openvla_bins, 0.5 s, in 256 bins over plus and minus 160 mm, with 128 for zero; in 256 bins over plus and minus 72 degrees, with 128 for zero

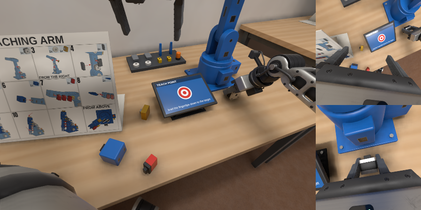R 304 -59 577, -18 22 96, 94 -24 24, 42. L -16 -165 309, 10 46 88, 95 21 -22, 110. Base. Head 25 45. Camera 394, 0 -71 -71

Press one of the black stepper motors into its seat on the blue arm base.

129 132 129 128 128 128 129 128 128 128 128 128 128 255 128 128 128 128 128
